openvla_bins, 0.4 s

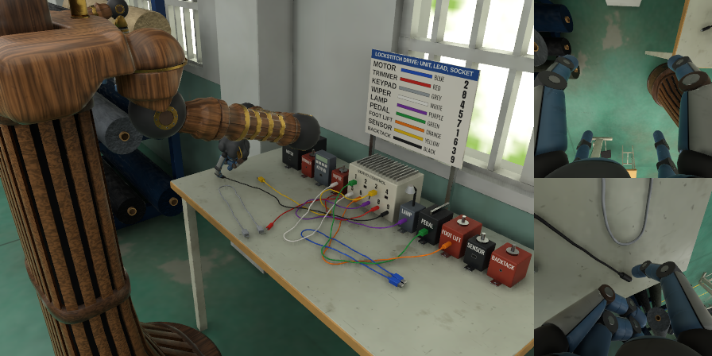R -169 -32 1837, -34 73 60, -79 -56 24, 0, tips 0 33 125, 35 0 179, -1 -29 69, -35 0 179. L -573 -405 1880, 2 89 45, 99 4 -13, 195, tips 0 110 179, 110 0 179, 0 -110 179, -110 0 179. Base. Camera 1640, -2 -89 -45

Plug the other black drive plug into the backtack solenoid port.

130 140 133 128 128 129 0 128 128 128 128 128 128 128 128 128 128 128 128 128 128 128 128 128 128 255 128 128 128 128 128 128 128 128 128 128 128 128 128 128 128
